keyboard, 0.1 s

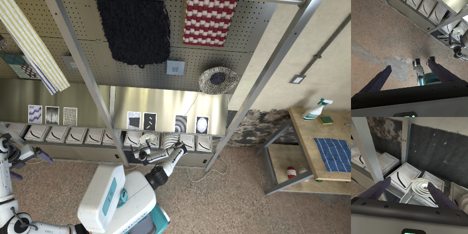R -234 1497 710, -32 52 79, 93 0 38, 128. L -628 916 286, 0 100 0, 78 0 62, 128. Camera 2170, 5 83 56, 100 -6 0

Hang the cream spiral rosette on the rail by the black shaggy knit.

R> d5 f2 w9 e4 j1
